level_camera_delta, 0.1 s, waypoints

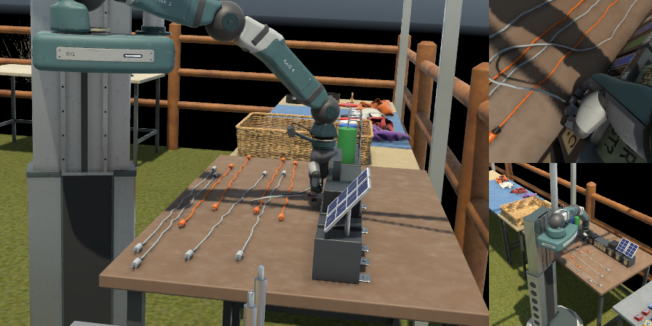R 205 472 1800, -8 80 -59, 13 60 79, 0, tips 18 37 105, 19 57 107, 6 45 63. Base. Camera 498, 1 21 98, 100 -4 0

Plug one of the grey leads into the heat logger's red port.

R504499498500501500501t503519489i505479484m500500500 B500500500
